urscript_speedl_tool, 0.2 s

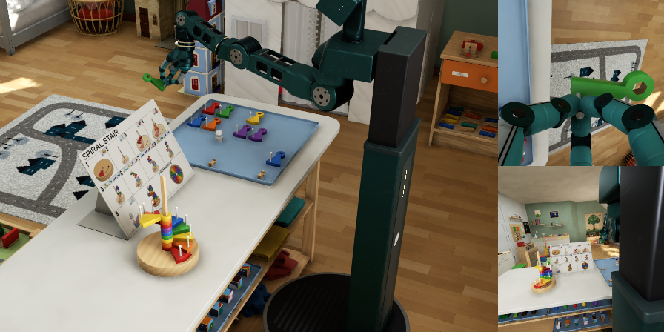R -285 1069 2333, -51 83 23, -52 -51 69, 0, tips 0 -9 152, 6 3 152, -6 3 152. Base. Camera 1327, 0 52 85, 100 -1 0

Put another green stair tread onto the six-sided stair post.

speedl(in_tool([0.291, 0.012, -0.061, -0.09, 0.67, -1.56]), a=5)
rq_move(255)
set_thumb([0.000, 0.000, 0.000])
set_index([0.005, -0.005, 0.000])
set_middle([0.000, 0.000, 0.000])
set_base([0.000, 0.000, 0.00])
